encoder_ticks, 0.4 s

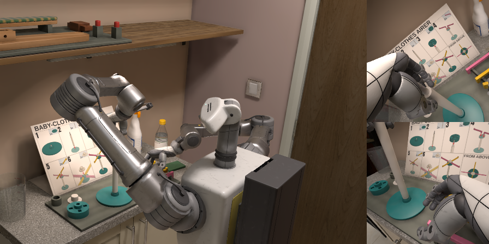R joints 39 84 -42 124 -94 33 -126, 488 -175 95, -10 64 -76, 99 15 0, 44, tips 14 21 134, 26 81 135, 6 81 135, -11 43 71. L joints 128 43 -98 99 -86 63 -104, 557 -50 260, 0 -1 -100, -99 14 0, 25, tips 15 -30 134, 26 -71 135, 6 -71 135, -11 -45 63. Torso joints 636. Base. Camera -482 1005 922, 53 -77 -36, -80 -59 8
2487,3006,1565,3463,982,2427,609,44,14,21,134,26,81,135,6,81,135,-11,43,71,3503,2535,931,3170,1066,2770,865,25,15,-30,134,26,-71,135,6,-71,135,-11,-45,63,636,0,0,2048

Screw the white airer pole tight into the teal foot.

2488,3004,1565,3463,980,2428,612,44,14,21,134,26,81,135,6,82,135,-11,43,72,3579,2381,840,3031,1184,3012,1263,29,15,-28,134,26,-73,136,6,-75,135,-11,-43,70,636,0,0,2048
